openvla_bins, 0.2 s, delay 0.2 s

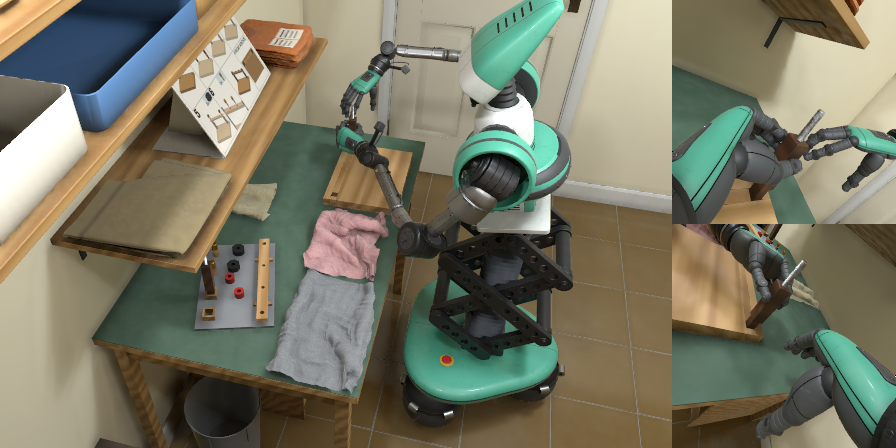R 88 -388 2204, -14 81 57, -70 33 -64, 96, tips 15 -12 123, 21 104 125, 4 107 125, -12 107 121, -28 104 102. L 55 -319 2087, 16 -46 87, 96 29 -3, 18, tips 21 -31 126, 21 -66 127, 4 -63 127, -13 -59 122, -27 -67 109. Base. Camera 1286, 0 -74 -67

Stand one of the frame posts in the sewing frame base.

128 128 128 128 128 128 255 128 128 128 128 128 128 128 128 128 128 128 128 128 128 128 128 128 129 128 128 128 8 128 128 128 128 128 128 128 128 128 128 128 128 128 128 128 128 128 128
